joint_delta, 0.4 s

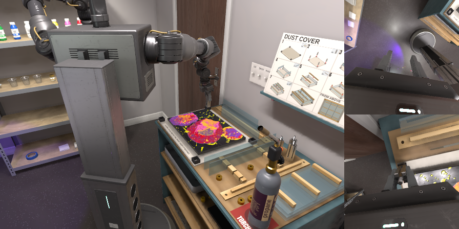R joints 81 25 -124 52 -54 0 -1, 653 -401 933, 15 -21 -97, -81 -58 0, 24. L joints 142 38 -130 119 -67 32 -53, 451 301 1304, 0 0 -100, -60 -80 0, 50. Torso joints 918. Base. Camera -782 -452 1588, 86 19 -48, 20 -98 -3

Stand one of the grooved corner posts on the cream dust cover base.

R486492498480509503495490 B500500500
